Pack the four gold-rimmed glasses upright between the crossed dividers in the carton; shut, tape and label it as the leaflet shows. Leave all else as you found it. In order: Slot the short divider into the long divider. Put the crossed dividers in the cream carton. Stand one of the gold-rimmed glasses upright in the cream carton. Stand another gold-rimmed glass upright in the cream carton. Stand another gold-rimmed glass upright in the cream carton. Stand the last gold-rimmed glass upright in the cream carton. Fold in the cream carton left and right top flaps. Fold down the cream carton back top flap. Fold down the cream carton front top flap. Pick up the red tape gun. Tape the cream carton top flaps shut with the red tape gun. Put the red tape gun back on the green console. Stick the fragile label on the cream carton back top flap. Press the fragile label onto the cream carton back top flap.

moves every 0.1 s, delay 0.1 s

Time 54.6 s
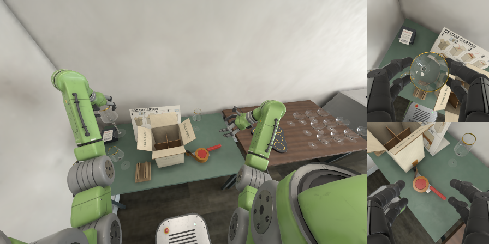C548 R563640366450582529550500587078t518453647i518547647m482547647r482453647e564620284 L400607371483587546584489553053t519535647i518466646m482463647r482536647e432598283 E490548

L557475509500509499500
L559481508500509500500
L560486508500509500500
L561493509500509499500
L562500509500510499500
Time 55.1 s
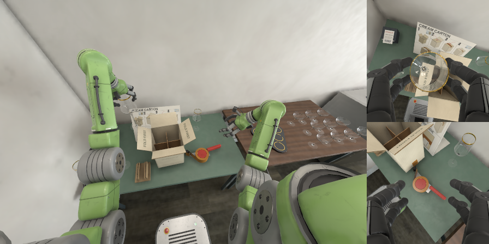C548 R563640366450582529550500587078t518453647i518547647m482547647r482453647e564620284 L429596376490588547591489539053t519535647i518466646m482463647r482536647e443589287 E490548

L561508509500510499500
L560512509500511499500
L558517509500511499500
L556520509500511500500
L551522509500510500500
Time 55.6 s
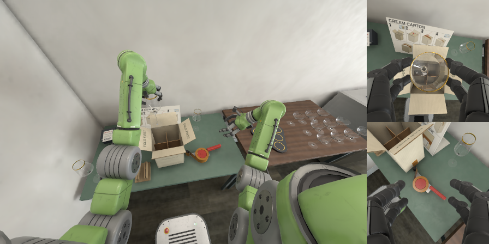C548 R563640366450582529550500587078t518453647i518547647m482547647r482453647e563620284 L461600382499588547597489522053t519535647i518466646m482463647r482536647e455589289 E490548

L544520508500509499500
L531515506500507499500
L519509503501505499500
L507503500
hold
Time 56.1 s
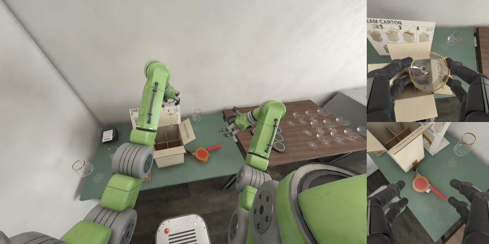C548 R563640366450582529550500587078t518453647i518547647m482547647r482453647e563620284 L481609386506589546599489509053t519535647i518466646m482463647r482536647e462592291 E490548

L499498498500500500500i501512498m501517497r501485497
hold
hold
hold
hold
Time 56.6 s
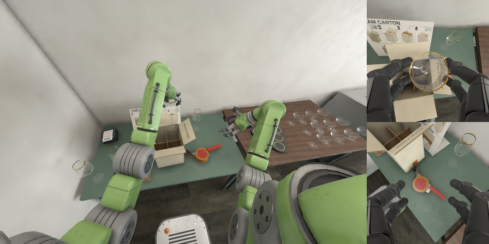C548 R563640366450582529550500587078t518453647i518547647m482547647r482453647e563620284 L482610386506588546599489508053t519535647i518466647m482463647r482536647e463592291 E490548

L498499498
L497498497
hold
hold
hold
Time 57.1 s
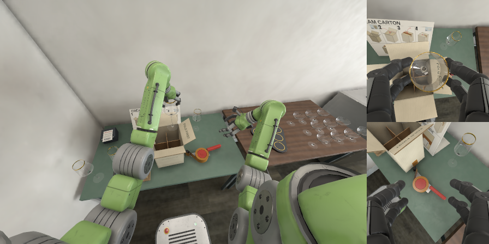C548 R563640366450582529550500587078t518453647i518547647m482547647r482453647e563620284 L482609386506588546599489508053t519535647i518466647m482463647r482536647e463592291 E490548

L500506498
L500515498i501512498m501517497r501485497
L500528497
L499536496500500499500i501512498m501517497r501485497
L499541497i501512498m501517497r501485497
